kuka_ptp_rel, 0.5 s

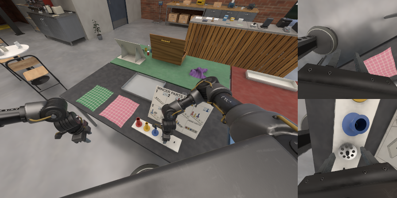R joints 68 25 -122 109 -55 -31 99, 345 -196 41, 0 0 -100, 94 -34 0, 78. L joints 84 43 -113 116 -67 -15 71, 420 290 171, 0 0 -100, 100 0 0, 42. Torso joints 906. Base. Head -14 50. Camera 125 -19 797, 62 -16 -77, -25 -97 0

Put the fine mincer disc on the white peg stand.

R: PTP_REL {A1 14.04, A2 2.18, A3 2.23, A4 16.81, A5 -9.80, A6 7.01, A7 15.08}
L: PTP_REL {A1 0.08, A2 -0.07, A3 0.03, A4 0.07, A5 -0.11, A6 0.05, A7 0.16}
